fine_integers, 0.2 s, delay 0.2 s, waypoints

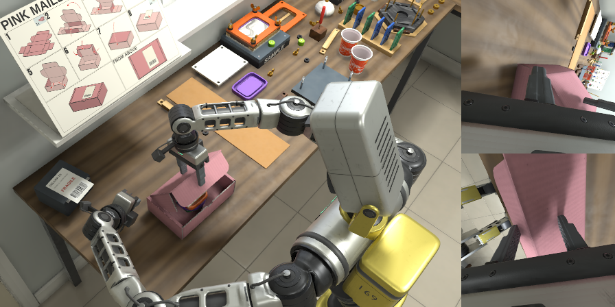R 480 69 164, -21 0 -98, 98 0 -21, 61. L 565 211 85, 26 -74 -62, 3 -64 77, 0. Base. Camera -48 621 1303, 35 -48 -80, -74 -67 8
47996,6929,16400,-21059,-21131,2161,6127,56543,21090,8510,22497,1814,2844,0,0,0,0

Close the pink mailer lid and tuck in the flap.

48224,6846,16169,-21164,-21175,2000,6084,58374,14637,5510,21781,315,532,0,3,-1,-1
